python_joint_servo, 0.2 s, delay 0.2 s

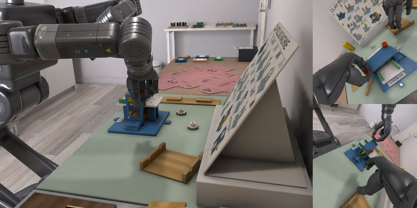R joints 99 36 -92 49 128 -91 -92, 585 -259 123, 0 0 -100, -25 97 0, 65, tips 15 7 124, 24 87 125, 6 86 125, -10 40 66, -21 39 59. L joints 107 19 -98 107 60 -77 86, 503 -15 136, 0 0 -100, -99 13 0, 15, tips 16 -30 125, 24 -61 126, 6 -59 126, -10 -40 66, -22 -39 59. Torso joints 205. Base. Camera 845 -948 402, -27 90 -34, 96 27 -5
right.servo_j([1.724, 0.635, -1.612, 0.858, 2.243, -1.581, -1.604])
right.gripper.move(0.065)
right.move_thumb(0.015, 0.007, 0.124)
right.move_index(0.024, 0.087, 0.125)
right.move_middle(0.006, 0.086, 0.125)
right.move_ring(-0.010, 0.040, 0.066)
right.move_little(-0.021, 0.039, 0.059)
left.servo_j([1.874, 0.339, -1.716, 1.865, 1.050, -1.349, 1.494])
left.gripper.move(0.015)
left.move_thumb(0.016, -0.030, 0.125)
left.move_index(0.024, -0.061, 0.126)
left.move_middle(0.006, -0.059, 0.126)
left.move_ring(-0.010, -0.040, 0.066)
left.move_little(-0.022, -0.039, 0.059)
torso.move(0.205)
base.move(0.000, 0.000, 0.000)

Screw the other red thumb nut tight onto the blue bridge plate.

right.servo_j([1.722, 0.634, -1.613, 0.857, 2.243, -1.581, -1.606])
right.move_index(0.024, 0.088, 0.125)
left.servo_j([1.830, 0.486, -1.687, 1.813, 1.298, -0.939, 0.639])
left.gripper.move(0.000)
left.move_thumb(0.017, -0.053, 0.116)
left.move_index(0.021, -0.047, 0.121)
left.move_middle(0.005, -0.050, 0.121)
left.move_ring(-0.010, -0.040, 0.061)
left.move_little(-0.020, -0.040, 0.055)
